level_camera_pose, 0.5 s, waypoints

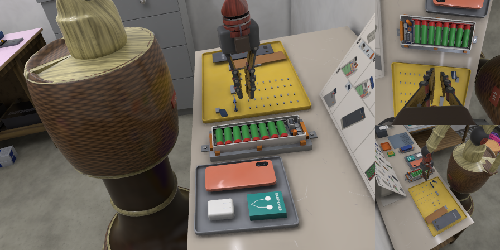R 63 469 772, 0 100 -1, -100 0 -10, 14. Camera 1314, -11 58 81, 98 19 0
R516617443500600499400500490014

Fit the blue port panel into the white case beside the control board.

R509623455500600500400500503014
